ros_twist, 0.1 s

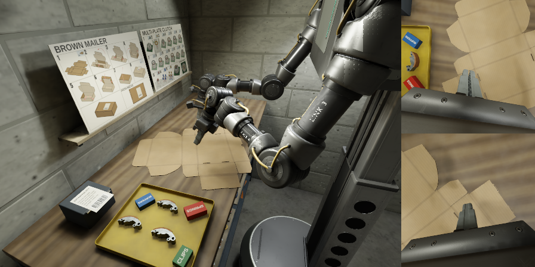R 611 -226 86, 24 0 -97, -2 -100 0, 0. L 498 98 148, 40 3 -92, -16 -98 -10, 3. Base. Camera 245 743 604, 30 -80 -52, -94 -33 -3

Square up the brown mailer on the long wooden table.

right_twist: {linear: {x: 0.000, y: 0.000, z: 0.000}, angular: {x: 0.00, y: 0.00, z: 0.00}}
right_gripper: {position: 0.000}
left_twist: {linear: {x: -0.073, y: -0.001, z: -0.171}, angular: {x: -0.25, y: 0.44, z: 0.36}}
left_gripper: {position: 0.000}
cmd_vel: {linear: {x: 0.000, y: 0.000}, angular: {z: 0.00}}
